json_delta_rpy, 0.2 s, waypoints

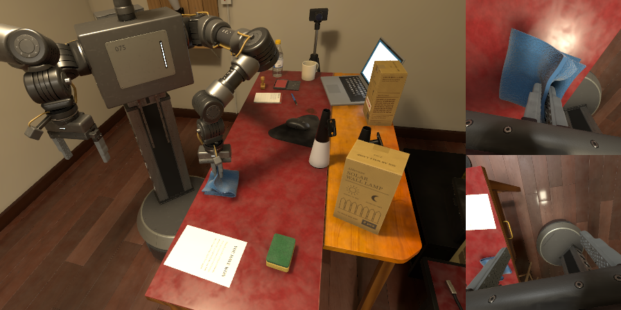R 454 -271 301, 0 0 -100, -64 -77 0, 110. L 467 95 52, 0 0 -100, -51 -86 0, 9. Camera 1187 -168 757, -70 32 -63, 47 88 -8

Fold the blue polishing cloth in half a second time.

{"right": {"position": {"x": 0.0, "y": 0.1, "z": -0.1}}, "left": {"position": {"x": -2.2, "y": 1.8, "z": 2.8}, "rotation": {"roll": 3.5, "pitch": -2.6, "yaw": -1.6}}}
